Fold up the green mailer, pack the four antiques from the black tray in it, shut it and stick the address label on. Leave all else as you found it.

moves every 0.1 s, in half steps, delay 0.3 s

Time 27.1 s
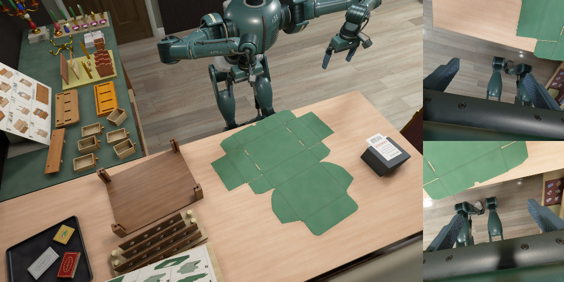C555 R519684436500600500407500464110e449645454 L620684475500600500407500464110e661646536

B504461515
B504463515
B504464515
B505466514
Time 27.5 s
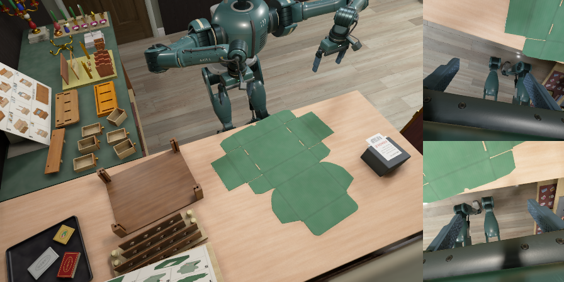C555 R510684428500600500408500460110e438645443 L608684471500600500408500460110e646646534

B504468513
B504470512
B503472512
B503474510
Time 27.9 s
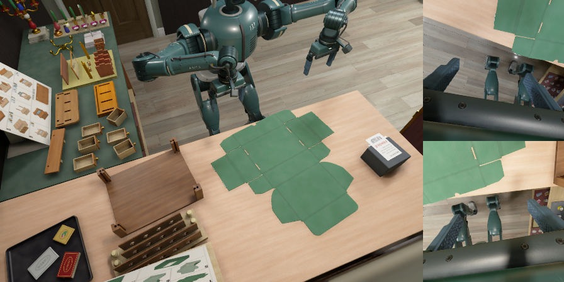C555 R502684420500600500410500456110e430645432 L599684467500600500410500456110e634646532

B503477509
B503480508
B502483507
B501485506
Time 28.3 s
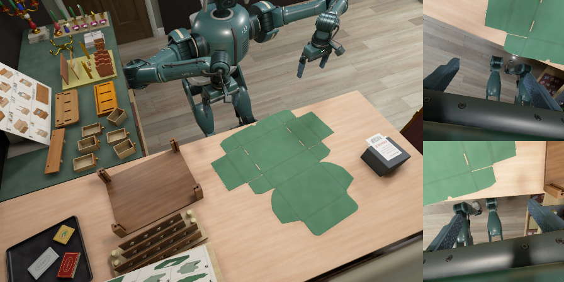C555 R496684414500600500411500454110e424645423 L591684464500600500412500453110e625646529

B501488505
B501492504
B501495502
hold
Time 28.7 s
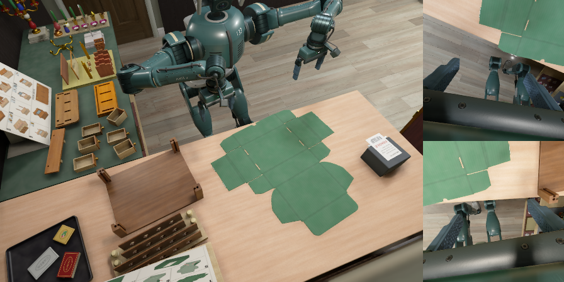C555 R493684410500600500412500452110e420645419 L587684462500600500412500452110e619646528

hold
hold
R507504500501500497484 L502504496500500500493
R542526495500502488500 L511526469498500501500
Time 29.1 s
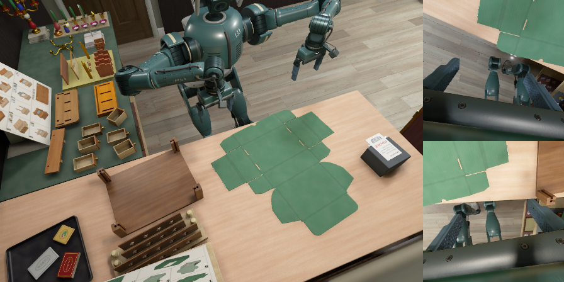C555 R492684409500600500412500452110e420645417 L586684462500600500413500451110e618646528

R578550489501504478471 L524550440498500501486
R597564486503504475500 L533566425499500503500
R600564487504502472473 L533566425498500504479
R601562488502504470500e540528482 L531564426
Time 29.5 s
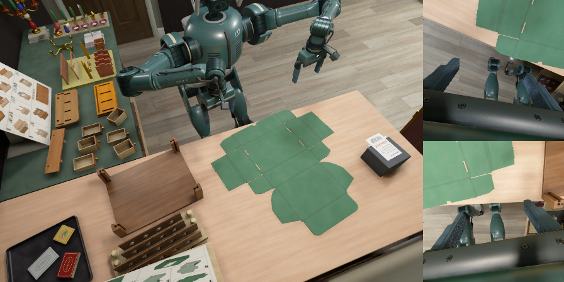C555 R501689408508600500412507453089e423647416 L589689456499600500413499451110e618648524

R601560488502504470476 L531564426497500502480
R600562487502504470500 L533566425e485524446
R601562488502504470478 L533564425497498502491e481524443
R601560488502504470500 L533564425e477530441
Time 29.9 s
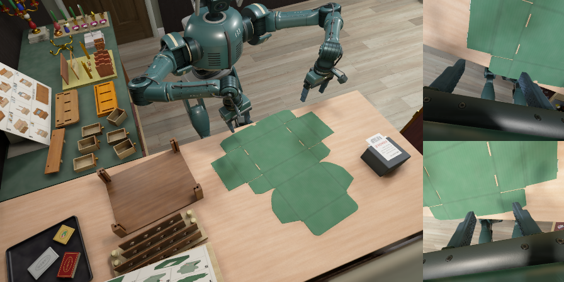C555 R519700406525597502414523455058e430652412 L594701442497600499413497452088e617652516

R600560487501504468477 L533564425497500502493e473538439
R600560487501504468500 L531564426497500502500e467536436
R600560487502504470477 L530564424497500502493
R599556488501504471500 L530562427497500502500
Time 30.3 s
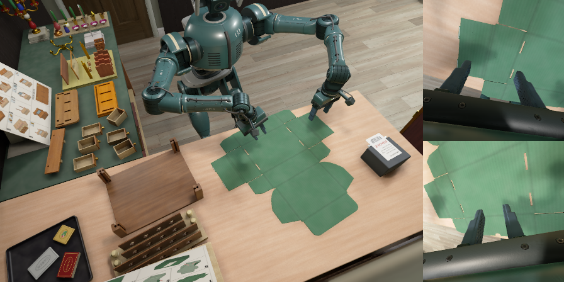C555 R542714402547588502420543458023e442663408 L602716424495600498413494451067e612660501

R591552487502504473500 L530558431
R561534492500502481500 L521538454
R526514496499502491500 L506516480497500499500
R503500498
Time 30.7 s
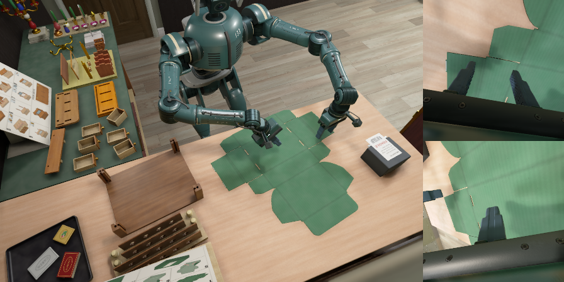C555 R562726400563577502429559461000e454675408 L608729409493600496413492451060e601669486

hold
hold
hold
R499522498 L498520497
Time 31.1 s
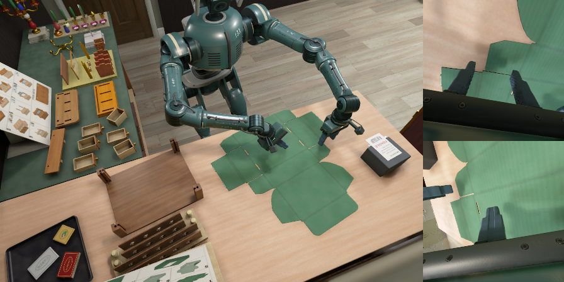C555 R566728399566575502431562461000e456677409 L609731407493600495413491451060e598671483

R498544497e504520502 L495540496
R498550497e504518502 L495544496
R501538497 L496532498
R501530502 L497522499
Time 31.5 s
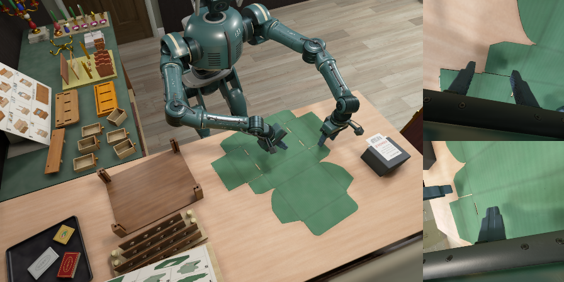C555 R565731399566575501431562461000e456678409 L608734406493600495413491451060e598671483

R500526500 L500518500
R498522501
hold
R498520501
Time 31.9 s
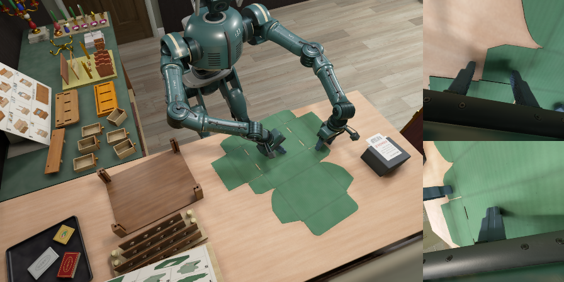C555 R565738398567574501432562461000e456682409 L607740406493600495413491451060e597676482

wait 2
R498526501 L501504497
R500530500 L498502497
R500536500 L491502494
R500542500 L484502489
L482504486
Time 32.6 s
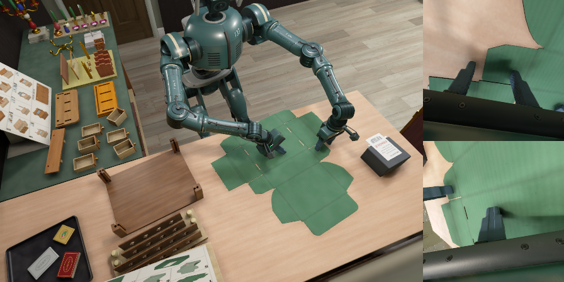C555 R565738398568574501432563461000e456683409 L607740406493600495413492451060e596676482

L483506485
L491506489
hold
hold
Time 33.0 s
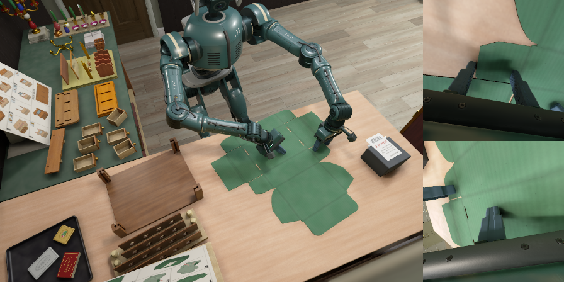C555 R565738398568573501433563461000e456683409 L604740405493600495413492452060e595676481

L495496492
L495488492
L492474491
L488464489497500502500
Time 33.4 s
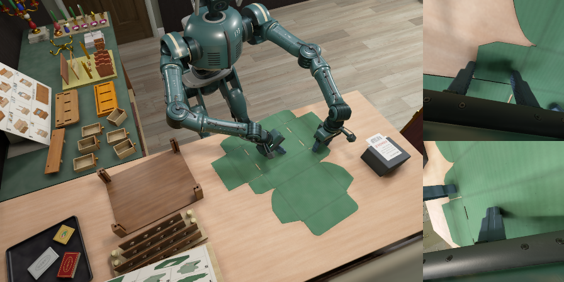C555 R565738398568573501433563461000e456683409 L604740404494600495413493451061e594676480

L482458486e504470502
L477458482497500502500e496470498
L466460476496502500500
L466464476497500499500
